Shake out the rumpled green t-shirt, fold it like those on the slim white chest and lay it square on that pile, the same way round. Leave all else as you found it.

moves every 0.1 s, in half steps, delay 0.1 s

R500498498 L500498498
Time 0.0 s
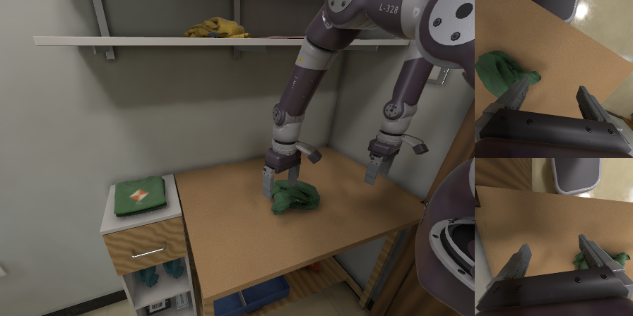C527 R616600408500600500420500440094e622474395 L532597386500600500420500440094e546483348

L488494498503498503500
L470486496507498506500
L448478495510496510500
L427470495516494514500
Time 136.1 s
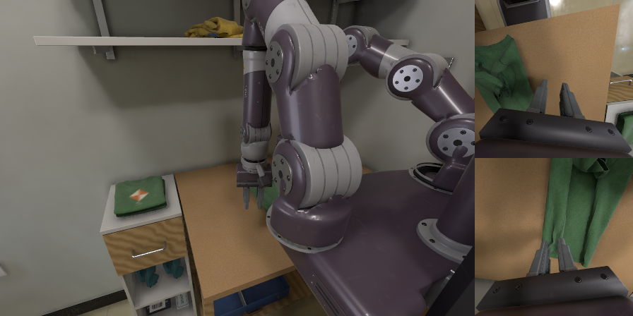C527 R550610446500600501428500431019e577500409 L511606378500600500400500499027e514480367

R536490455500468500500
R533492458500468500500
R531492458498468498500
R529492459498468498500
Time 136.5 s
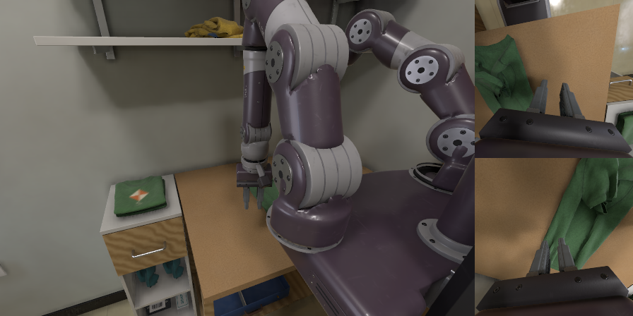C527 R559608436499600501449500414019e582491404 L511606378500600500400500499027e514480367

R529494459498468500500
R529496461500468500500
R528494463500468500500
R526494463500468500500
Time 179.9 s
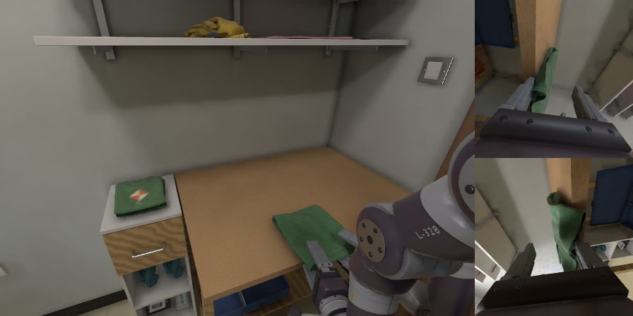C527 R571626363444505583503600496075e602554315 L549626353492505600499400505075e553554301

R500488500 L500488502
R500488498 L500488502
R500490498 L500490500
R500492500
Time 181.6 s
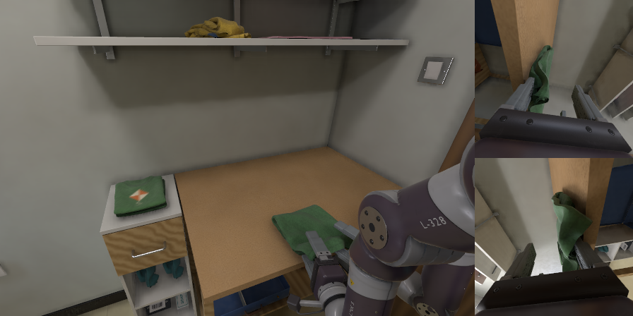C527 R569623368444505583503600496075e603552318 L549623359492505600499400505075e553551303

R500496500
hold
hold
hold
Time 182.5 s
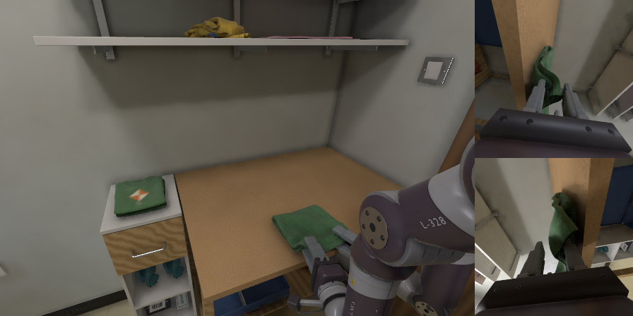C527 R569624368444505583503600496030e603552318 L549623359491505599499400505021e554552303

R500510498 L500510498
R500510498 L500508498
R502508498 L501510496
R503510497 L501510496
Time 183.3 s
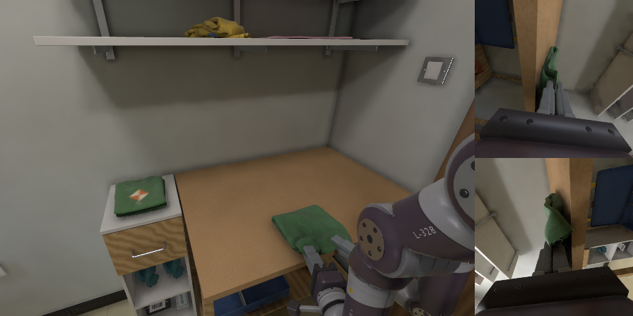C527 R569629368444505583503600496006e603557318 L549628358491505599499400505007e554557302

R500506498 L502506498
hold
hold
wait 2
L500498498
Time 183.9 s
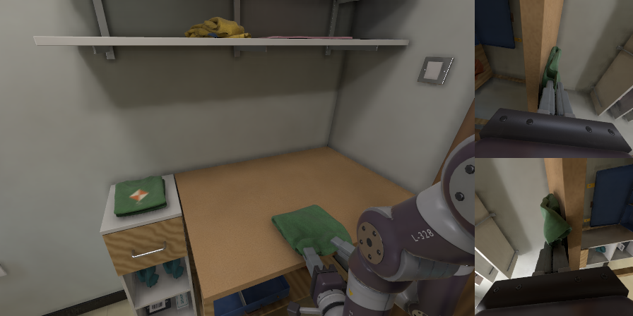C527 R569630368444505583503600496006e603558318 L549629358491505599499400505007e554558302

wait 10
R503490497496500499500 L501490496497500497500
R506480493490500498500 L499482494491500496500
R506470491484500497500 L499472494485502493500
R506466491480498496500 L500468492481502492500
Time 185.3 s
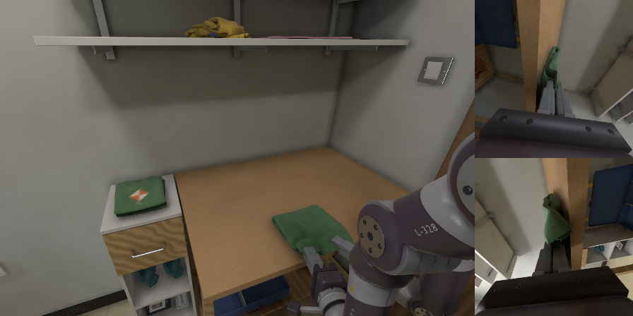C527 R570628367444509583504600492006e603554318 L549628358491509599498400509007e554554303

R503464495479498493500 L499464496479500492500
R502466498479500493500 L498466498479498492500
R500466500479500493500 L500468500479498493500
R500466500479500493500 L500468502479498493500
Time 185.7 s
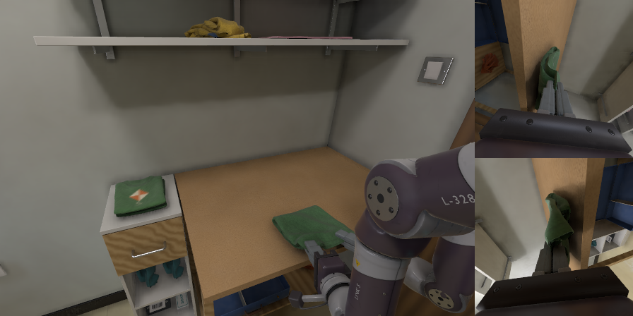C527 R571620366445526579509596475006e604534319 L549620357492526596490404525007e553534303

R502468502477500491500 L497468503477498493500
R501470504477500491500 L497468503477498493500
R499470504477498493500 L497470505477498493500
R499472506479498493500 L496472507479498493500
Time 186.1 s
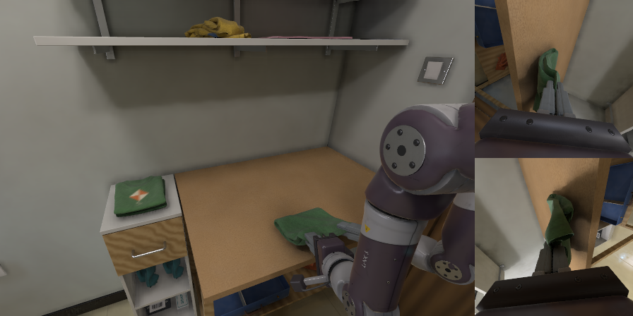C527 R571613367446542573515590459006e607519319 L548613357493542590485410541007e553518301

R499478506483500494500 L498476508483498494500
R499484504487500495500 L499482506487498495500
hold
hold
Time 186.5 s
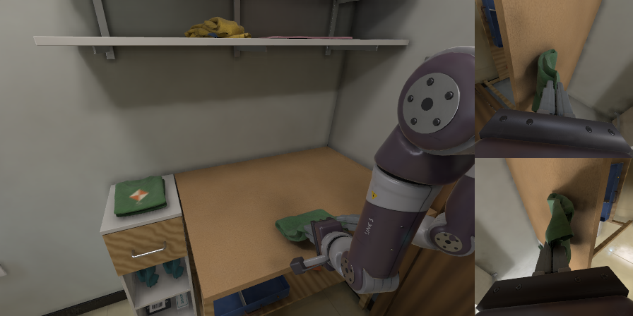C527 R571609368448552568519584449006e610511319 L548609359493553585481416551007e552511299

R500498500
hold
hold
hold
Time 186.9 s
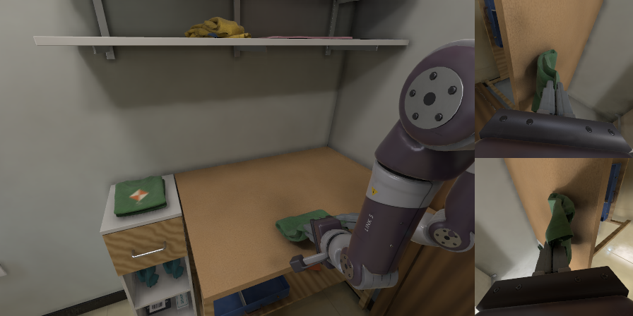C527 R571609368448552567519584449006e610511319 L548609359493553585481416551007e552511299

hold
R503498497
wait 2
R500498498
hold
R500494500498500498500 L500494500498500500500
R500490502495500497500 L500488502494498499500
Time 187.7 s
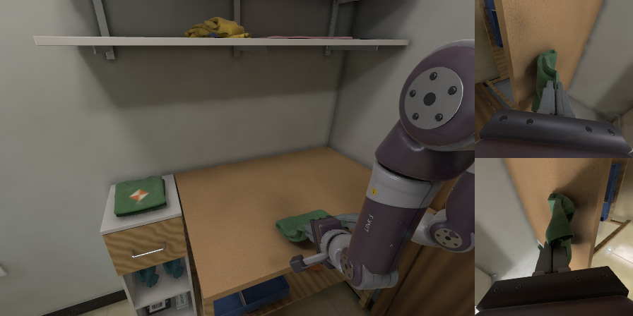C527 R571609368448553567519584449006e610510318 L548609359493553585481416551007e552510299

R499482504491502496500 L499478504490498498500
R499474506487502493500 L497470505486498497500
R499470506483502492500 L497464505482498496500
R497468503483502492500 L499464504482498496500
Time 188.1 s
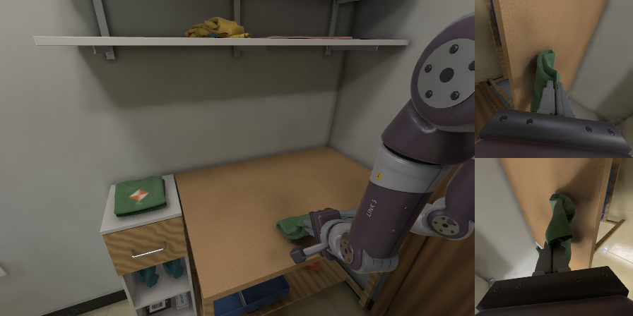C527 R570605369450558564521580444006e611505318 L547605360493558581479420556007e552504297

R497466503485500493500 L500462502482496496500
R500466502485500493500 L498462500482496496500
R500464500483502492500 L500460500482498496500
R500462500483502492500 L500460500482498496500
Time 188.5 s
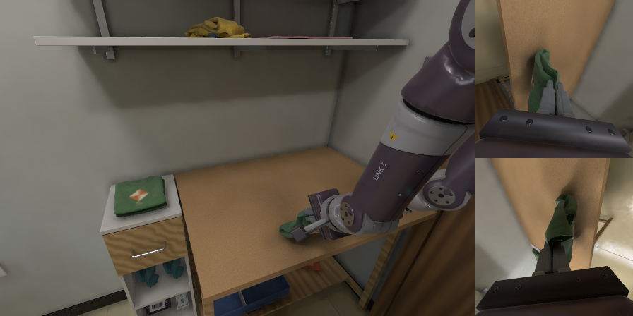C527 R570597370455569556525570434006e616494314 L547596361493570572475429566007e553491290

R500462498483502492500 L500460500482498496500
R501462496486502491500 L501460496482496496500
R501460496486500491500 L501458494484496497500
R503460495486502491500 L501456494484498497500
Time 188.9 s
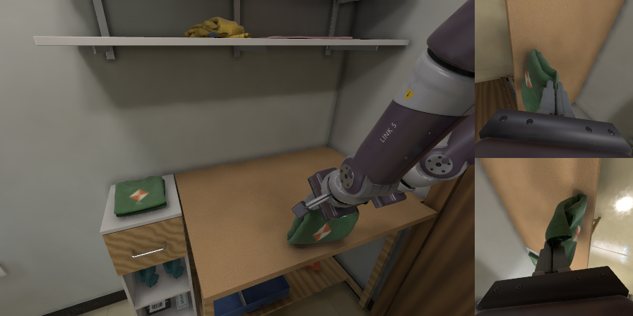C527 R570589370461578548528560426006e619486311 L547587360494578562471439574007e554484285

R503462495488502491500e500464500 L503460495484500497500e501484486
R501470494489500494500 L503472495488500498500
R501478494493502496500 L503478495492500498500
R501476496495502497500 L503480495492500498500
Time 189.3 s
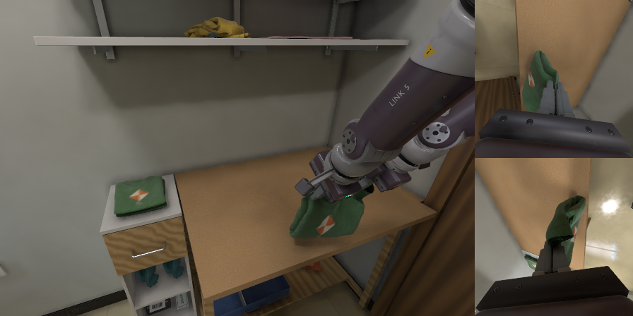C527 R571582369465584541531552420006e619480311 L547580359495584554470447580007e554480282

R502480492493500494500 L503478495492498498500
R499480485491500494500 L504476493490498498500
R503474486491502494500 L504470491490498500500
R506468489491502494500 L504468489490498500500
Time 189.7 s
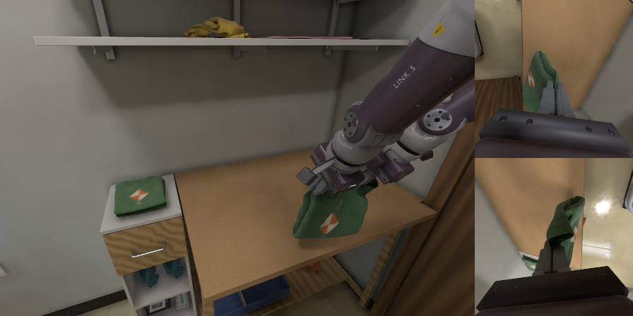C527 R571578367468587537532546417006e620476309 L548575358496587548469453582007e554477279

R506468491493502494500 L504470489490500498500
R504472491493502494500 L504474491490500498500
R502484492e503498497 L503482495492500498500e499486504
hold
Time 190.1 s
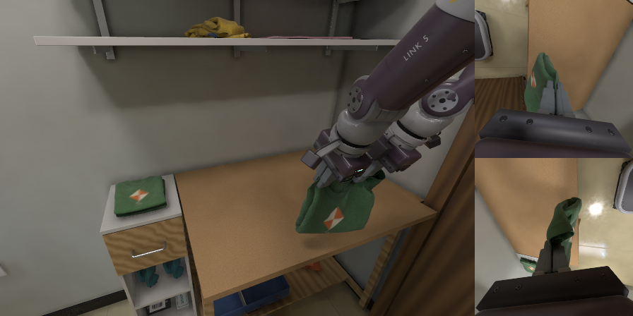C527 R572571365472590532532541414006e622473307 L548569356496590542468459585007e555474277

hold
hold
hold
hold
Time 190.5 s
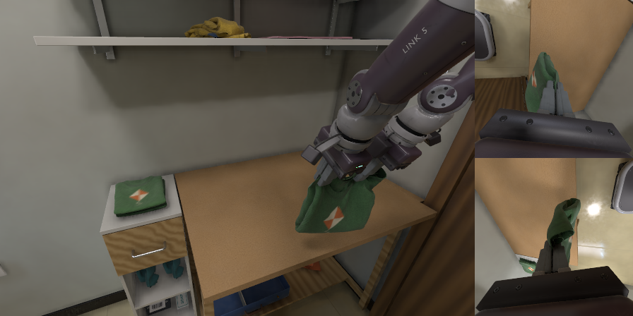C527 R572571365472591532532540414006e622473307 L548569356497591542468460586007e555474278

hold
hold
hold
hold
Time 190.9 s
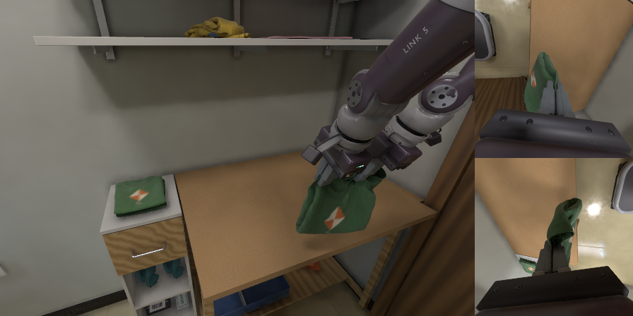C527 R572571365472591532532540414006e622474307 L548569356497591542468460586007e555474278

hold
hold
hold
hold
